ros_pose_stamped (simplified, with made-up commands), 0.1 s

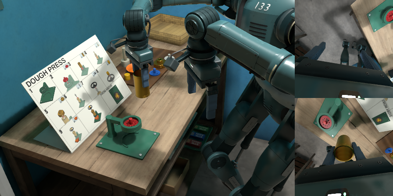R 464 -67 196, -1 -1 -100, 21 -98 0, 50. L 377 225 276, 0 0 -100, 0 -100 0, 110. Base. Camera 660 873 767, -18 -81 -56, -96 27 -8
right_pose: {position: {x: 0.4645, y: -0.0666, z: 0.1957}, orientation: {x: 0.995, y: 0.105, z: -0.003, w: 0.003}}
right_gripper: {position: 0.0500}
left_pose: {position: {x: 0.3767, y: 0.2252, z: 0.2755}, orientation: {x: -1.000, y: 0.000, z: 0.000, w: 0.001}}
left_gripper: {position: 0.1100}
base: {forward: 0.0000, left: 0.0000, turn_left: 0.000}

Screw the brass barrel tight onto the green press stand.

right_pose: {position: {x: 0.5039, y: -0.0220, z: 0.1896}, orientation: {x: 0.960, y: 0.279, z: 0.003, w: 0.002}}
right_gripper: {position: 0.0401}
left_pose: {position: {x: 0.3767, y: 0.2252, z: 0.2754}, orientation: {x: -1.000, y: 0.000, z: 0.000, w: 0.000}}
